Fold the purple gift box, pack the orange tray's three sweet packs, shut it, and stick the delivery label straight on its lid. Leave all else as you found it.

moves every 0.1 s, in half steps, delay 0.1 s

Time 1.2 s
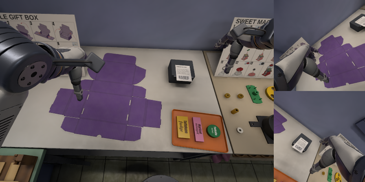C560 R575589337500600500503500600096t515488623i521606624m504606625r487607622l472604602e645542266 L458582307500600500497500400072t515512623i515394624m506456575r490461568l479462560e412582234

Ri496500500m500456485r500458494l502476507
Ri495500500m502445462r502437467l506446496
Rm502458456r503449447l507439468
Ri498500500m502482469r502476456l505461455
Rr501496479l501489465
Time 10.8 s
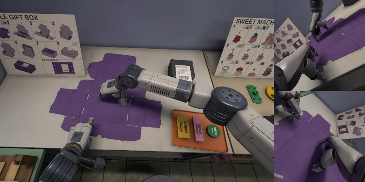C560 R467653326500600501401500514062t515494624i515598625m506544574r490540566l479539560e565597293 L449652284501598521496521402026t516481606i517425607m506456574r490459567l479461559e409607177

hold
Rt500501501
Rt501502501
Ri501502499 L496504506
Rt501506501i501499500r500500499l500500499 L494504508
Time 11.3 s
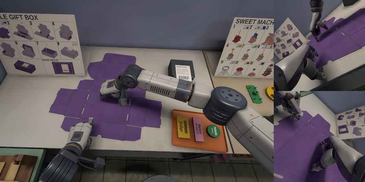C560 R467653326500600501401500514061t515494624i515597626m506544574r490540566l479539560e565597293 L449652284501598521496521402026t516481606i517425607m506456574r490459567l479461559e409607177

Rt501512502i501493502m500500497r500500497l500500498
Rt501515502i501488503l501500497
Rt500513502i500490502m500500497r500500497
Rt501515502i501488502m500500497r500500497l501500497
R502530500t501523501i501481502m500500497r500500497
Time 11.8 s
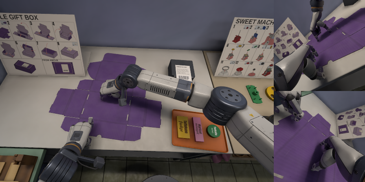C560 R467653326500600501401500514060t514495625i514595627m506544571r490540563l479539556e565597293 L449652285501598521496521402026t516481606i517425607m506456574r490459567l479461559e409607177

R504534500t501524502i501482502m500500497r500500497l500500498
R506538500t501523501m500500497r500500497l500500498
R506542502t501518501i501490501m500500497l500500498
R506542502
Rt501515501i501494500m500500497r500501498l500501498
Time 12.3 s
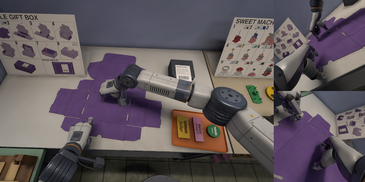C560 R466653326500600501401500514050t514500625i514587628m506544566r490540559l479539553e565597293 L449652284501598521496521402026t516481606i517425607m506456574r490459567l479461559e409607177

Rt501514501
Rt501513501i501495500m500501498
Ri501496500r499501499l500501499 L498522508494500500500
L498546512486500501500
Rt501512501r500501499l500501499 L499546520486500501500
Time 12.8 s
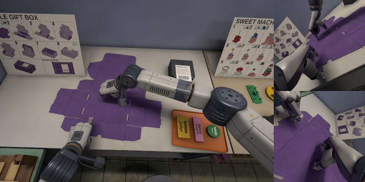C560 R466653326500600501401500514051t514500625i514587628m506545563r490541557l478541551e565597293 L449654285501598519496519402026t516481606i517425607m506456574r490459567l479461559e409607178

Rr500502499 L499526524492500500500
L499514524
L499514524t501501500
hold
L497514514t502500500
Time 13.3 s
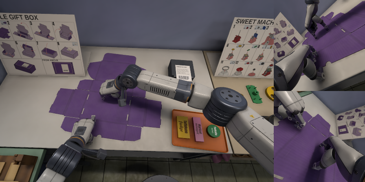C560 R466653326500600501401500515051t513500625i514587628m506545563r490543556l478541551e565597293 L449657288500599514496514401027t515482606i517425607m506456574r490459567l479461559e411612184

hold
R506542502496500496500
hold
Rt502511501i501497500 Lt502498500
hold
L499516514t502497500
L499516518
hold
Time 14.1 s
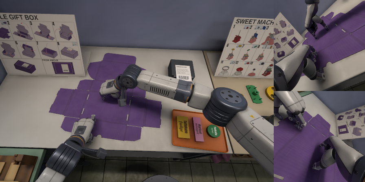C560 R467653326500600501401500515050t513501625i514588628m506545563r490543556l478541551e564597293 L449657289500599513495513401029t516484607i517425607m506456574r490459567l479461559e412612185

Lt502495499
Rt503510501i502497500
hold
L499516516t502494498
L499510518508498498500t502493498
L501500520516498499500
Rt502508501i501499500 L501490518526500497500t503493498
R504542500 L499482514534500497500e502498462
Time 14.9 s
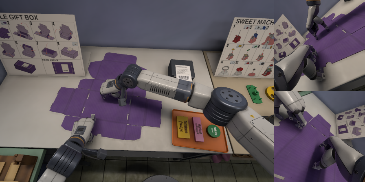C560 R467653326500600501401500515049t513502625i513586628m506545563r490543556l478541551e565597293 L449656290500598519496519402028t516483607i517425607m506456574r490459567l479461559e412612183

L499474512540500498500
L501470514542500498500t502492497
L503470516542500496500
Rt503510501i503498500m500500499 L503470518542500496500
L505470522540500498500t502492497
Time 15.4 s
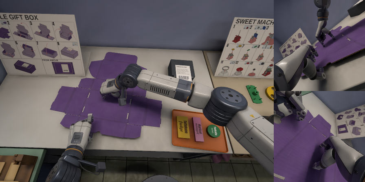C560 R467653327500600501401500516049t512502625i512586628m506545563r490543556l478541551e565597293 L449648291502585553496553415026t516482606i517425607m506456574r490459567l479461559e415616170

L505474524534500497500
L503478530526498499500
L501484530514498499500t502498500
L496498500496500500500t499505502
L490518460476500501500t498506502
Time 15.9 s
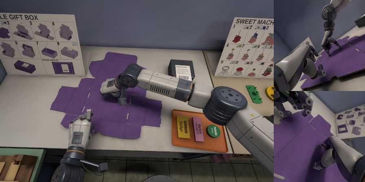C560 R467653327500600501401500515049t512502625i512586628m506545562r490543556l478541551e565597293 L451642296503574567497567426020t518475604i517425607m506456574r490459567l479461560e422625167

L488542447464500500500t498505502
L490560464460500500500
L493560488458500500500
L494550504458500502500t500501500
L497536516460500502500
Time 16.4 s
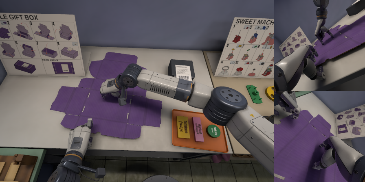C560 R467653327500600501401500515049t512502625i512586628m506545562r490543556l478541551e565597293 L449654286501592538496538408026t516481607i517425607m506456574r490459567l479461560e412611171

L499528526460500500500
L503520534468500501500
L502512540482502499500
L494494538502502500500
L481472531520500499500e494492494
